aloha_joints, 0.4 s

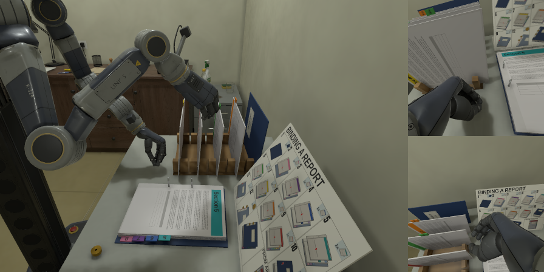R joints 53 35 -51 108 30 -86 67, 531 -228 308, 23 58 -78, 76 -61 -23, 14, tips 15 33 124, 21 61 125, 4 61 125, -13 61 122, -27 63 109. L joints 19 16 -84 81 -10 -55 85, 381 -105 50, -7 -39 -92, -99 -6 10, 0, tips 15 -42 124, 22 -51 126, 4 -49 125, -12 -51 122, -28 -53 109. Torso joints 680. Base. Camera 339 -854 561, 26 84 -48, 96 -29 1
[0.325, 0.277, -1.466, 1.421, -0.182, -0.953, 1.488, 0.00, 0.015, -0.042, 0.124, 0.022, -0.051, 0.126, 0.004, -0.049, 0.125, -0.012, -0.051, 0.122, -0.028, -0.053, 0.109, 0.933, 0.606, -0.887, 1.882, 0.525, -1.503, 1.169, 0.14, 0.015, 0.033, 0.124, 0.021, 0.061, 0.125, 0.004, 0.061, 0.125, -0.013, 0.061, 0.122, -0.027, 0.063, 0.109, 0.680, 0.000, 0.000, 0.000]

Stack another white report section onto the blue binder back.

[0.327, 0.276, -1.467, 1.424, -0.182, -0.954, 1.486, 0.00, 0.015, -0.044, 0.123, 0.021, -0.049, 0.125, 0.004, -0.049, 0.125, -0.012, -0.051, 0.122, -0.028, -0.053, 0.109, 0.663, 0.767, -0.965, 1.699, 0.448, -1.351, 1.200, 0.14, 0.015, 0.033, 0.124, 0.021, 0.061, 0.125, 0.004, 0.061, 0.125, -0.013, 0.061, 0.122, -0.027, 0.063, 0.109, 0.680, 0.000, 0.000, 0.000]
